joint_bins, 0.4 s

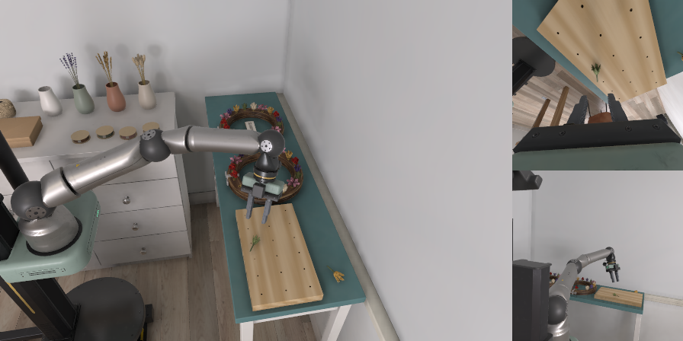R joints -18 74 -91 46 -126 -101 -93, 675 -144 152, -21 -35 -91, 85 -52 0, 38. Torso joints 440. Base. Camera 541 -793 928, 14 73 -67, 98 -17 2

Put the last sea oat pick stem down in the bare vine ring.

132 148 114 97 102 114 141 89 128 128 128 128
